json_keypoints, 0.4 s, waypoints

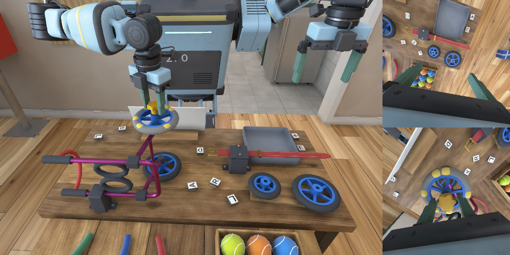R 469 -96 1058, 0 1 -100, 60 80 1, 49. L 509 332 1167, 0 0 -100, 0 100 0, 110. Base. Camera 1026 21 1407, -80 -1 -61, -1 100 -1
{"right": {"points": [468.6, -96.5, 1177.9, 448.3, -123.5, 1057.6, 490.1, -68.1, 1058.1]}, "left": {"points": [508.6, 331.6, 1287.0, 509.0, 396.5, 1166.9, 509.2, 266.5, 1167.0]}, "base": [0.0, 0.0, 0.000]}

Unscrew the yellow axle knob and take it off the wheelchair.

{"right": {"points": [468.2, -96.2, 1177.2, 434.1, -97.0, 1057.1, 503.4, -94.1, 1057.4]}, "left": {"points": [508.7, 331.7, 1286.9, 509.0, 396.6, 1166.9, 509.2, 266.6, 1166.9]}, "base": [-0.2, -0.1, 0.000]}
